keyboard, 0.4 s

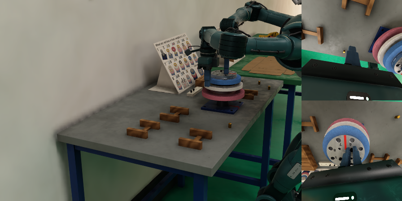R 337 436 1730, -1 100 0, -25 0 -97, 9. L 228 448 1570, 0 100 -1, 48 1 88, 0. Base. Camera 620, -1 31 95, 100 3 0

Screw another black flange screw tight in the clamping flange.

R> e46 x9
